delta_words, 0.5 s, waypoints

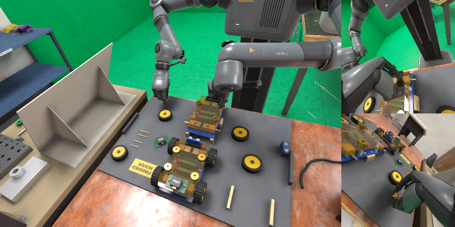R -94 555 669, -5 100 -3, -27 -4 -96, 8, tips 16 29 123, 25 62 125, 6 45 63, -14 43 56. L 132 493 550, 1 100 5, 8 4 -100, 9, tips 16 -27 123, 25 -61 125, 6 -45 63, -14 -42 56. Camera 595, -8 69 72, 99 12 0

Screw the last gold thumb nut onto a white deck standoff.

R right 2 down 1 near 1 tipaway 1 tipleft 41 close 8t502512497i499488496m500500501r500500500 L right 0 close 9t503487497i499513496m500500500r500501500
